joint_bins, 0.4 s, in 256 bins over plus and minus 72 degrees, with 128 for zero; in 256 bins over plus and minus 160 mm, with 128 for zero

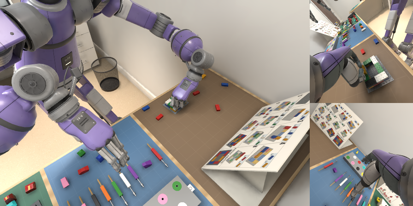R joints 69 62 -34 143 -129 97 -119, 419 -206 226, 0 0 -100, 100 0 0, 96, tips 15 -12 123, 21 106 124, 4 106 125, -13 107 122. L joints 66 46 -49 89 93 -79 -78, 447 179 27, 0 0 -100, 24 97 0, 0, tips 18 -37 105, 19 -57 105, 6 -44 66, -10 -42 59. Torso joints 405. Base. Camera 658 -331 655, -37 55 -75, 85 52 -4

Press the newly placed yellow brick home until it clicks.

128 128 128 128 128 128 128 255 128 128 128 128 128 128 128 128 128 128 128 128 127 135 132 135 130 132 140 38 127 136 129 127 119 129 128 129 133 128 129 132 128 128 128 128
